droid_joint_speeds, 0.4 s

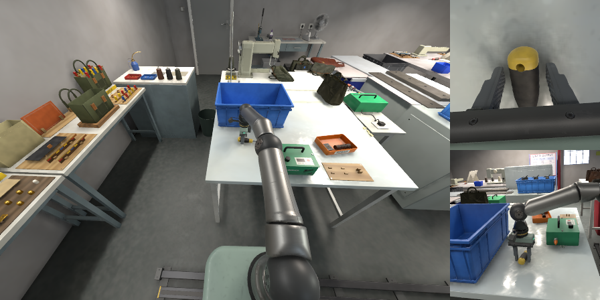R joints 3 76 27 32 -27 75 -73, 770 52 17, 0 0 -100, 99 -11 0, 49. Torso joints 451. Base. Camera 13 152 703, 69 2 -72, 2 -100 0

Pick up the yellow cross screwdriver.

[0.00, 0.00, 0.00, 0.00, 0.00, 0.00, 0.00, 0.60, 0.000, 0.000, 0.000, 0.000]
